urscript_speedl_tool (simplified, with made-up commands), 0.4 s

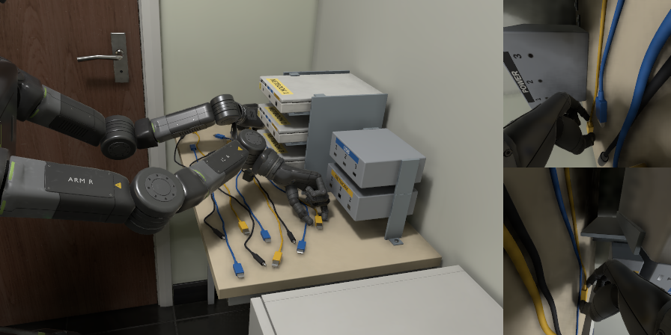R 171 565 864, 35 61 -71, 91 -7 40, 12, tips 12 27 124, 15 66 126, 6 44 74, -10 40 66, -22 39 60. L 15 566 1378, -16 61 77, -96 7 -26, 12, tips 11 -28 124, 15 -67 125, 6 -43 74, -10 -40 66, -22 -39 60. Base. Camera 576, 2 46 89, 100 -4 0

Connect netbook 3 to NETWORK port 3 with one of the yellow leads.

right: speedl(in_tool([0.002, 0.002, 0.001, 0.00, 0.00, 0.00]), a=5)
right: rq_move(255)
right: set_thumb([-0.003, 0.014, -0.001])
right: set_index([-0.001, -0.014, 0.000])
right: set_middle([0.000, 0.000, 0.000])
right: set_ring([0.000, 0.000, 0.000])
right: set_little([0.000, 0.000, 0.000])
left: speedl(in_tool([0.000, 0.000, 0.000, 0.00, 0.00, 0.00]), a=5)
left: rq_move(235)
left: set_thumb([-0.006, -0.008, 0.001])
left: set_index([0.000, 0.011, 0.001])
left: set_middle([0.000, 0.000, 0.000])
left: set_ring([0.000, 0.000, 0.000])
left: set_little([0.000, 0.000, 0.000])
set_base([0.000, 0.000, 0.000])
